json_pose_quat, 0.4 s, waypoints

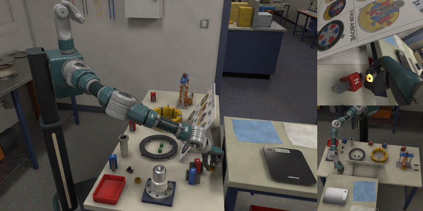R 495 -662 848, 2 -16 -99, 98 22 -1, 19, tips 15 27 124, 24 59 125, 6 64 126, -10 41 58, -21 40 53. Base. Camera -124 -1311 1601, 42 78 -46, 88 -47 0
{"arm": {"position": [0.495, -0.662, 0.848], "rotation": [0.060, 0.622, 0.778, -0.056], "gripper": 0.019, "thumb": [0.015, 0.027, 0.124], "index": [0.024, 0.059, 0.125], "middle": [0.006, 0.064, 0.126], "ring": [-0.010, 0.041, 0.058], "little": [-0.021, 0.040, 0.053]}, "base": [0.000, 0.000, 0.000]}

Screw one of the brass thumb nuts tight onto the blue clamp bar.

{"arm": {"position": [0.425, -0.661, 0.948], "rotation": [0.057, 0.636, 0.767, -0.061], "gripper": 0.005, "thumb": [0.016, 0.042, 0.120], "index": [0.023, 0.053, 0.123], "middle": [0.006, 0.055, 0.122], "ring": [-0.011, 0.042, 0.056], "little": [-0.022, 0.042, 0.051]}}
